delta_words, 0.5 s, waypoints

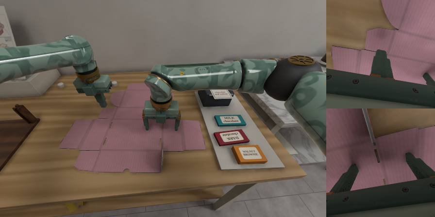R -7 404 316, 0 100 1, 100 0 -2, 103. L -245 352 395, 3 100 1, 100 -3 -1, 0. Base. Head -8 44. Camera 1219, 0 69 72, 100 0 0

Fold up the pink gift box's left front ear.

R right 3 down 13 tipaway 0 open 2 L right 55 down 36 away 1 tipnear 1 tipright 11 open 1 B500500500
